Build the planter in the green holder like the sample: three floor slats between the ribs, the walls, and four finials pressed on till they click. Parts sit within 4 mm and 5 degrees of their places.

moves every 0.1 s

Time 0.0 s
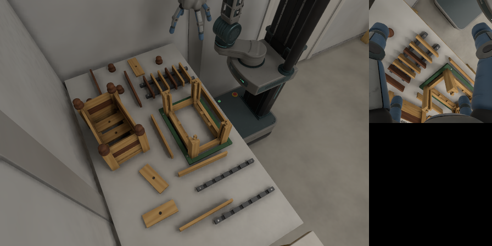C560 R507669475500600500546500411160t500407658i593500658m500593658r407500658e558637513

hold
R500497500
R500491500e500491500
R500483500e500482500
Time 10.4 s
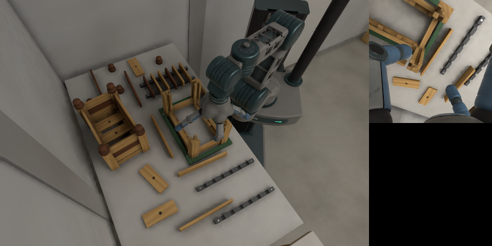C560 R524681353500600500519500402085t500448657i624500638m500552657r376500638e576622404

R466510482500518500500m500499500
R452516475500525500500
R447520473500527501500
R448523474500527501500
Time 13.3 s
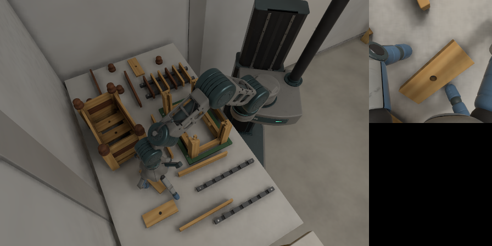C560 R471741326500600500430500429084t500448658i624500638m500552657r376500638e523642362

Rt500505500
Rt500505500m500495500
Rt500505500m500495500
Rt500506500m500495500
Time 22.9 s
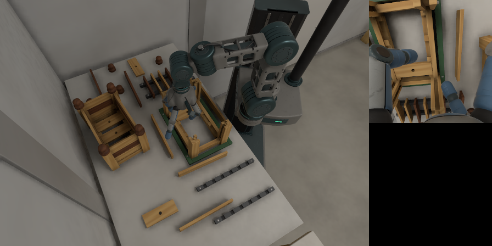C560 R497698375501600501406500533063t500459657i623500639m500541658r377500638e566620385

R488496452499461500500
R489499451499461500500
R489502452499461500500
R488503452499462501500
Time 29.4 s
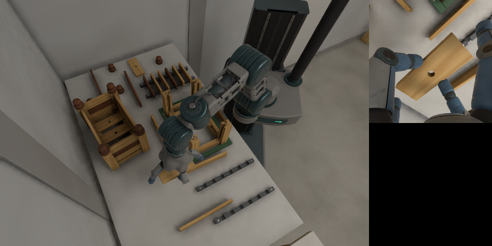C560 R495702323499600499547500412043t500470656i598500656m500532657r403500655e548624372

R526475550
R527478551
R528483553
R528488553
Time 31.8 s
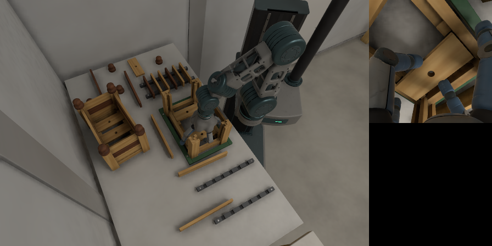C560 R520733373500600500547500412043t500470656i597500656m500532657r403500655e572619386

R501507501
R500506500
R500504500
hold
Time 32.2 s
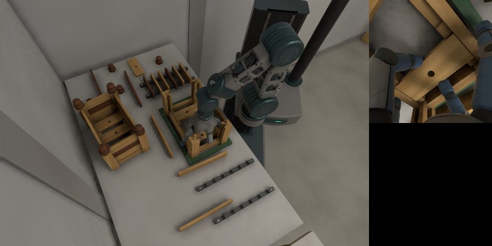C560 R520735373500600500547500412043t500470656i597500656m500532657r403500655e570619385

hold
Rt500511496m500479492
Rt500501500m500501500
Rt500498500m500502500
Rt500496500m500504500
hold
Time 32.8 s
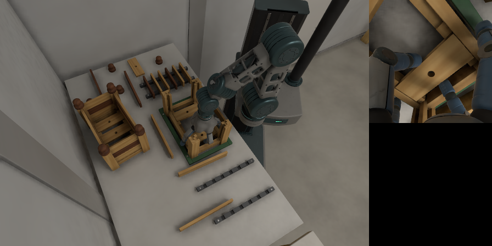C560 R520735373500600500547500411048t500467656i597500656m500535657r403500655e570619385

Ri502500499r498500499
Ri503500498m500503500r497500498
hold
Ri502500499m500504501r498500499
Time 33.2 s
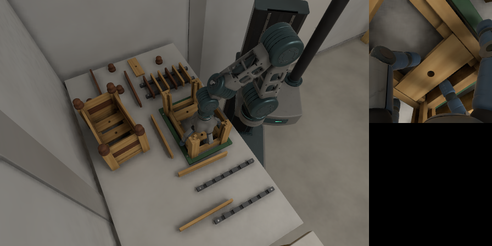C560 R520735373500600500546500411051t500465656i600500654m500535656r400500654e570619385

hold
Rm500504501
Rm500504501
Rm500505501
hold
hold
Rm500505501
hold
Rm500506502
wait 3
R500495499
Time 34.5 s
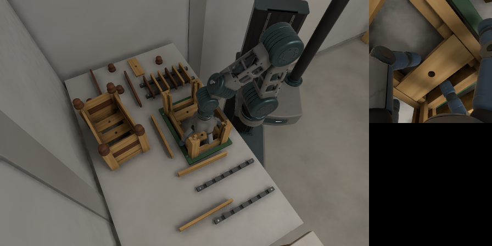C560 R520735373500600500547500411053t500465656i600500654m500537657r399500654e570619385

R500488499e512500496
R500485500e514500495
R501487500t500499500i507500497m500499499r493500497e512500497
R500492501t500498500i515500491m500497499r489500494
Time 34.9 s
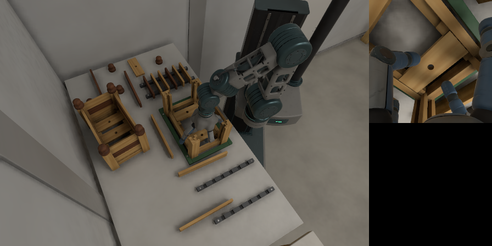C560 R520730372499600500547500412057t500465656i602500654m500541658r398500653e575619384

Rt500497501i517500489r483500489
Ri513500490r484500489
Ri510500492r488500491
Ri507500494r493500494
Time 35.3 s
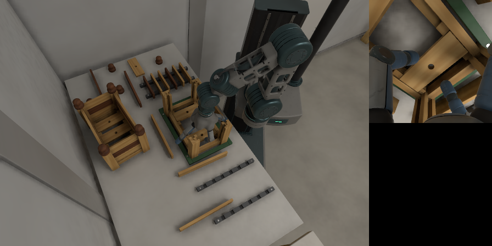C560 R520729373499600500547500412057t500462657i620500641m500538657r379500641e576619384

Rt500497501i503500497m500503501r498500498
Rt500484504i494500505m500516504r507500505
Rt500468505i482500513m500536505r518500513
Rt500458501i475500516m500543501r525500516
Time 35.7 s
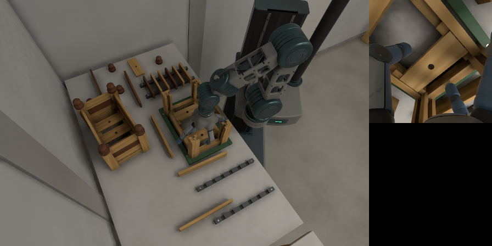C560 R520729373500600500547500411103t500439662i612500647m500561662r388500647e576619384

Rt500462496i477500513m500540496r522500513
Rt500475495m500526495
Ri493500503r507500503
hold
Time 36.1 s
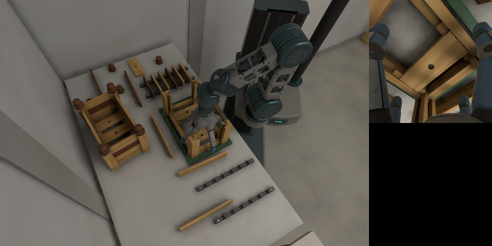C560 R520729373500600500547500411160t500407658i594500657m500593658r406500657e576619384

hold
R499489500t500512500i488500500m500488500r512500500
R498476502i488500500r512500500e515500498
R494462507500502500500t500511500i489500500r511500500
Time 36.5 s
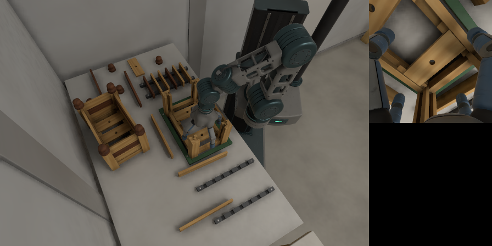C560 R519724373499600500547500411150t500416658i585500658m500585658r415500658e579619384

R490454514500503500500t500510499i489500499m500490499r510500499
R481452524500505500500t500511500i489500500m500490500r511500500
R474455533500507499500t500511500i489500500m500489500r511500500
R468464541500508499500t500512500i488500500m500489500r511500500
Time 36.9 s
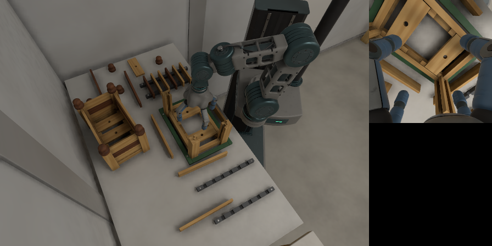C560 R511702384499600500539500408123t500430658i571500658m500572658r429500658e582620385

R464472546500509499500t500511500i488500500m500489500r511500500
R462480549500510499500t500511500i488500500m500489500r511500500
R461487550501510500500t500504500i495500500m500490500r510500500
R460493551501510500500t500504500i495500500m500496500r504500500
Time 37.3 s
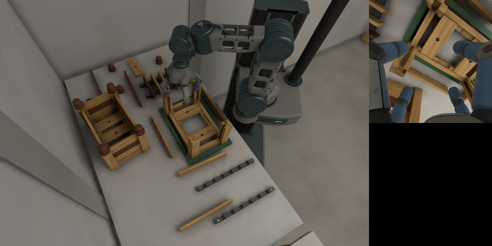C560 R495695404500600500526500403100t500441658i560500658m500560658r441500658e567619389

R460497551500510500500m500496500r504500500
R460500551500510500500t500505499i493500499m500495499r506500499
R461503551500511501500t500501500i498500500m500497500r502500500
R461506550501510501500m500499500
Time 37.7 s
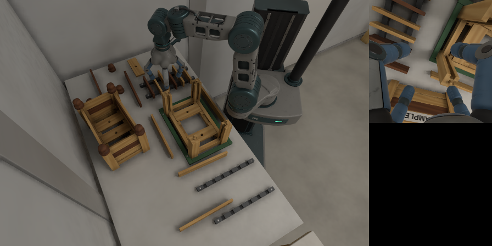C560 R477695426501600500511500401093t500444657i556500657m500556657r444500657e547621400

R461509550501510501500
R461512549500510501500r499500500
R461514549500510501500
R462516550500510501500
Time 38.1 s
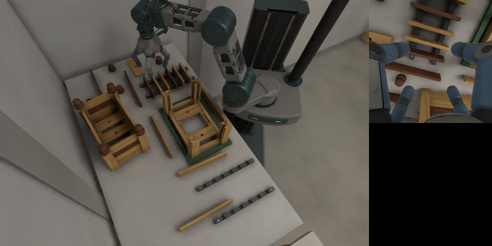C560 R463699444501600500498500400094t500443658i557500658m500557658r443500658e528627414

R462519549501510501500
R463521548501510502500
R463524546500509502500
R464528545500509501500
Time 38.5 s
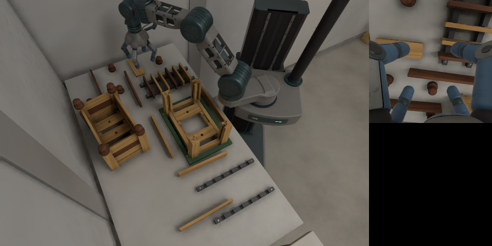C560 R445709466501600500482500402094t500443658i557500658m500557658r443500658e510638431

R466532543500509501500
R470536537501508501500
R477538530501506501500
R486534517
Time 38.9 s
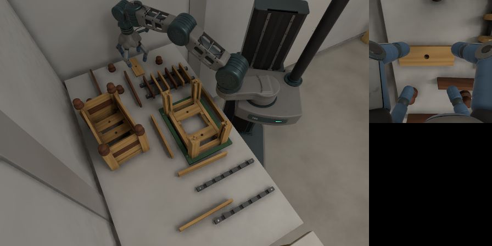C560 R433725481501600500472501404094t500443658i557500658m500557658r443500658e497655447

R493526507500501502500
R498514500
hold
hold
